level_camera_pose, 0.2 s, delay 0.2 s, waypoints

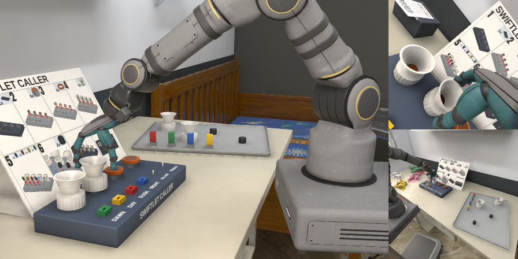R -206 294 864, 3 100 0, -97 3 23, 67, tips 13 0 105, 20 79 105, 5 79 105. Base. Camera 395, 0 24 97, 100 -1 0
R448574466503600500403503523067t500500500i500500500m500500500 B500500500

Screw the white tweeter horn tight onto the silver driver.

R448571466500600500404500471067t500499500m500500499
